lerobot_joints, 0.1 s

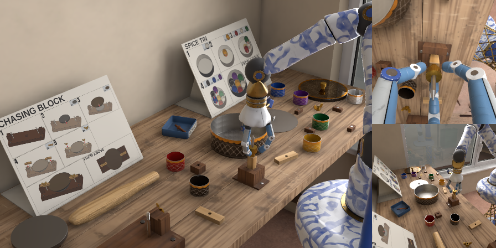R joints 43 41 71 118 -49 56 -119, 444 86 118, 1 1 -100, -99 12 -1, 32, tips 0 -24 147, 21 12 146, -21 12 147. Torso joints 521. Base. Camera -612 959 941, 75 -45 -48, -52 -85 -1
{"j1.pos": 42.5, "j2.pos": 41.4, "j3.pos": 71.2, "j4.pos": 118.4, "j5.pos": -48.5, "j6.pos": 56.3, "j7.pos": -118.7, "grip.pos": 23, "thumb_x.pos": 0.0, "thumb_y.pos": -24.1, "thumb_z.pos": 146.5, "index_x.pos": 21.2, "index_y.pos": 11.7, "index_z.pos": 146.3, "middle_x.pos": -20.8, "middle_y.pos": 12.1, "middle_z.pos": 146.5, "t1.pos": 520.8, "forward.pos": 0.0, "left.pos": 0.0, "turn_left.pos": 0.0}

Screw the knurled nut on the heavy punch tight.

{"j1.pos": 42.5, "j2.pos": 41.5, "j3.pos": 71.1, "j4.pos": 118.3, "j5.pos": -48.4, "j6.pos": 56.4, "j7.pos": -119.0, "grip.pos": 23, "thumb_x.pos": 0.0, "thumb_y.pos": -24.0, "thumb_z.pos": 146.5, "index_x.pos": 21.3, "index_y.pos": 11.8, "index_z.pos": 146.3, "middle_x.pos": -20.9, "middle_y.pos": 12.1, "middle_z.pos": 146.5, "t1.pos": 520.8, "forward.pos": 0.0, "left.pos": 0.0, "turn_left.pos": 0.0}
